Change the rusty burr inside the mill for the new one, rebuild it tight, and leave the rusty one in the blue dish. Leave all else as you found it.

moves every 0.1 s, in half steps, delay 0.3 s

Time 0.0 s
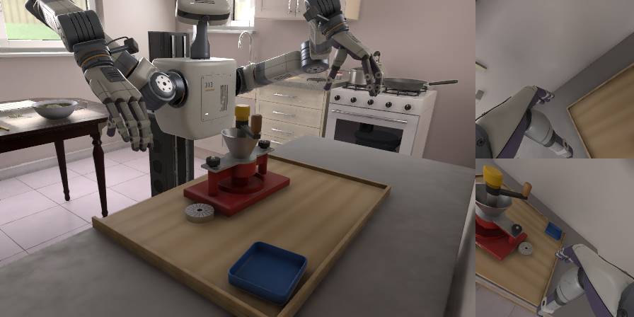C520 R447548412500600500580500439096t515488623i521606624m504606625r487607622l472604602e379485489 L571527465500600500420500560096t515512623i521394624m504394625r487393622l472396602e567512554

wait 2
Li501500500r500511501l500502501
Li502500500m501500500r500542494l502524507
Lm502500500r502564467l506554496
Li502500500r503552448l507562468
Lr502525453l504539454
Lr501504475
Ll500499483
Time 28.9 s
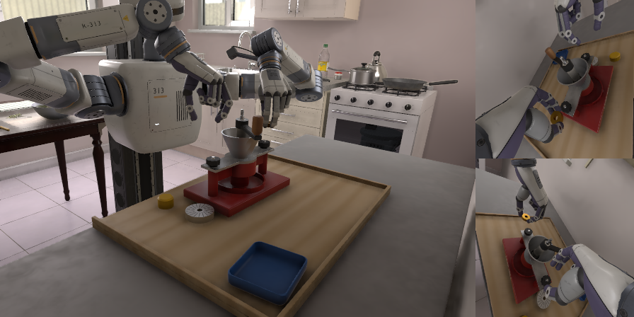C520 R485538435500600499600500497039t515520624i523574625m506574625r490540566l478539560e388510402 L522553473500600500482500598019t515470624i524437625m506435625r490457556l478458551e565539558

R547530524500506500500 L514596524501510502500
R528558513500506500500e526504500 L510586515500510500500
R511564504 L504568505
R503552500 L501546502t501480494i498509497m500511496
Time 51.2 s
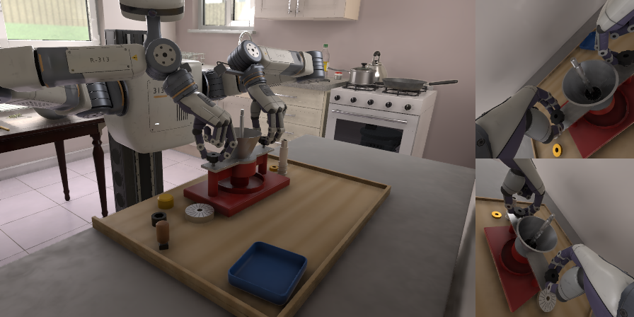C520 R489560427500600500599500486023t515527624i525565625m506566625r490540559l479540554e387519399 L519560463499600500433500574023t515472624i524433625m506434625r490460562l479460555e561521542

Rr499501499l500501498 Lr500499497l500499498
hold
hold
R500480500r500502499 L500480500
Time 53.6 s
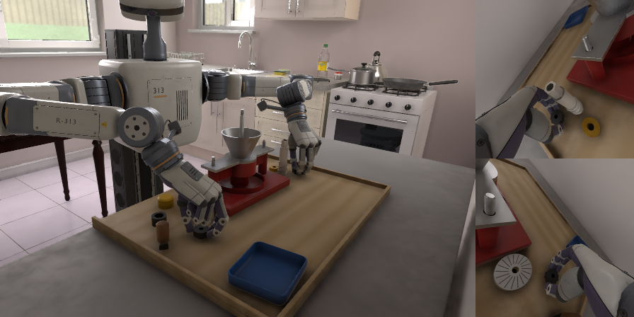C520 R485586392499600500598500478028t515525625i524567625m506569626r490543556l478542551e379532398 L547587478500600500464500593025t514473624i524433625m506434625r490457556l478458550e562542581

R500472500502500499500t500496500i499504500m500503500r500499503l500499503 L500492500i499495500m500494500l500501503
R501464502506498498500t500485500i499515500m500515500 L500482500t501504500r500502507l501502506
R498460501512494498500t500476500i500524500m500524500r500500502l500500502 L499468498t501505500i499496500m500496500l500501503
R498458504513492500500r500500502 L492444493500502500500t501516500i500484500m500484500r500500503
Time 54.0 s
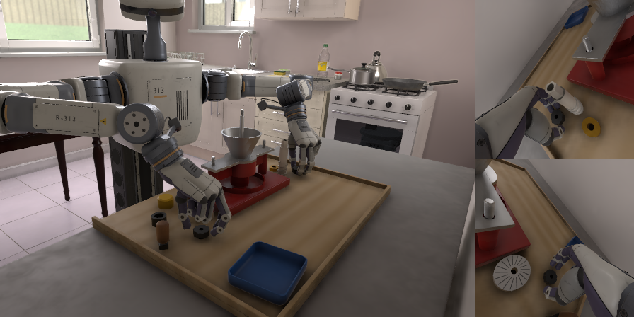C520 R485584392500600500598500478042t515518624i524575625m506575626r490541561l478540555e379532398 L547586478500600500464500593037t514479624i525426625m506427625r490458558l478459552e562542581

R498458504514490499500r500500502 L484424487500506500500t500527500i500473500m500473500r500500502l500500502
R499458508514490499500r500500502l501500502 L474414480500508500500t500526499i500474499m500473500r500500502e505462465
R497460510514490499500r500500502e501490502 L467414475500508500500r500500502e506456457
R497460512514492499500r500500502 L461416470500506500500r500500502l500500502
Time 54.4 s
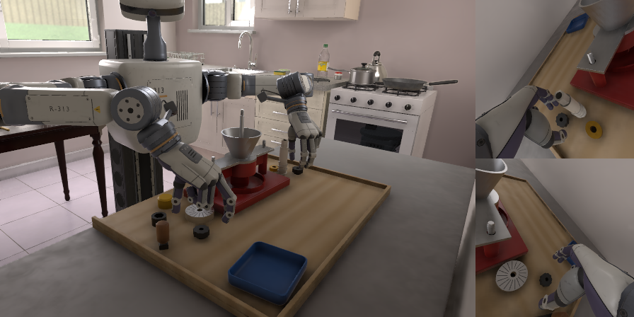C520 R485576393500600507598501482088t515495625i524598626m506598626r490541563l478540558e379531398 L546578478500600500465500594059t515490625i524416626m506416626r490459563l478460556e562540580

R497462512514492499500 L457416468500506500500
R497462515514492499500 L455420466500506500500r500501501
R497464515514492499500 L454422465500508500500l501501501
R496464518513490497500 L452424462500508500500
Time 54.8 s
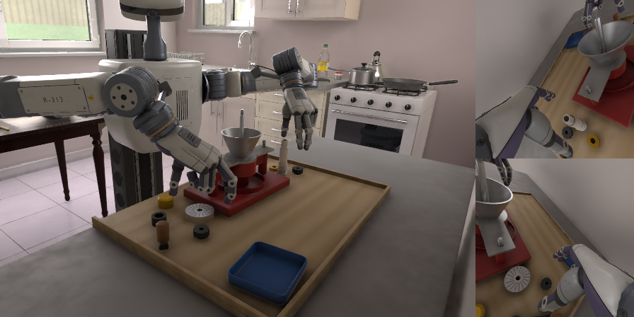C520 R485568396501599517599501488091t515494624i524599625m506600626r490540565l479540559e379529398 L539561472500600500469500595096t515511623i524394624m506394625r490459565l478460559e564532572

R496466518514490499500 L449426461500508500500l501500500e487448436
R496466521514492499500 L446428458500506500500
R495466522514492499500 L444432458500506500500
R494468525514492499500 L441438455500508500500
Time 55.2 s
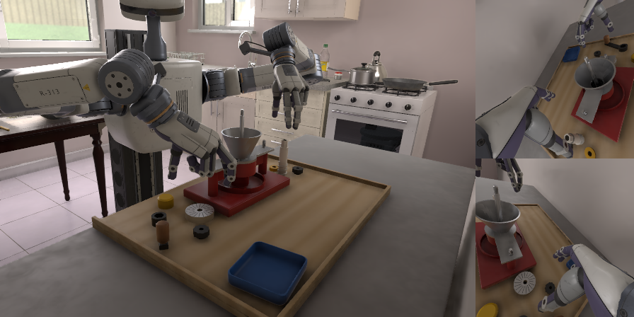C520 R484561399500597526600501495091t515494624i524599625m506600626r490540566l479540559e380529398 L530546465500600500474500597096t515512623i524394624m506394625r490460566l479461560e563524560

R494474525514492499500e503492500 L437446453500508500500
R496484518 L432464449500506500500
L431488448498506501500
R498500501500498500500 L441526455498508501500
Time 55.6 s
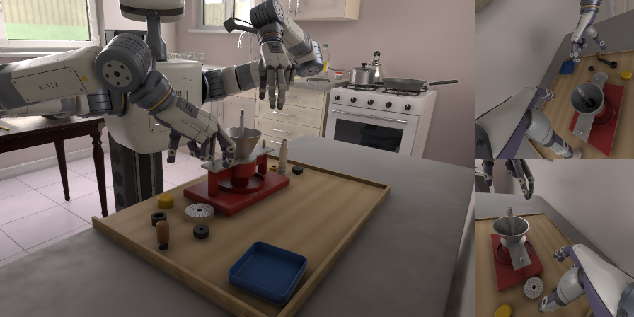C520 R483554404499594535600501501091t515494624i524599625m506600626r490540566l479540559e381528398 L519533457500600500479500598096t515512623i524394624m506394625r490460566l479461560e560514546

L457560465500508500500
L475584481500508500500e505530481
L488586492500506500500
L496572498
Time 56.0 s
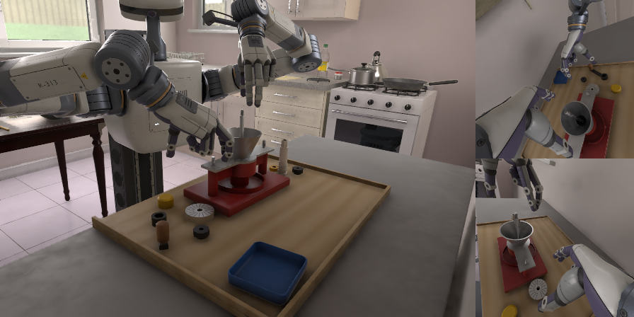C520 R482552406499593537600500503091t515494624i524599625m506600626r490540566l479540559e381527398 L506532447500600500484500599096t515512623i524394624m506394625r490460566l479461560e554509533

L500554500
L500536500
L500524500t500495501i500505501m500506500
L500514500t500489501i500512501m500512500
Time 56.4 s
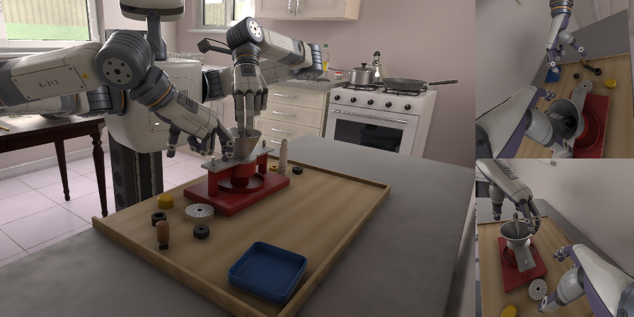C520 R483552406499593537600500503091t515494624i524599625m506600626r490540566l479540559e381527398 L504548445500600501487499599096t515512623i524394624m506394625r490460566l479461560e556516530

Lt500492501i500506501m500512500
Li500498500m500505500
Lt500491502i500504501m500502500r500500499l500500499
Lt500482502i499511502m500506500r500500497l500500497
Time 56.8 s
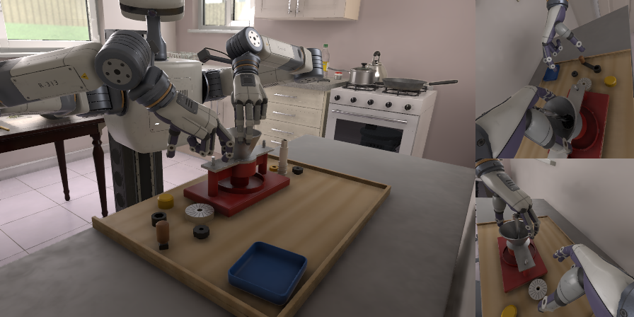C520 R482553406499593537600500503091t515494624i524599625m506600626r490540566l479540559e381527398 L504552445500600500487500599090t515506624i524400625m506401625r490460566l479461560e557519530

Lt501474502i499517502m500511500
L500496500m500512500r500500497
L500492500t501475501i499515502m500512500r500500497l501499498
L500482500t501474501l501499498
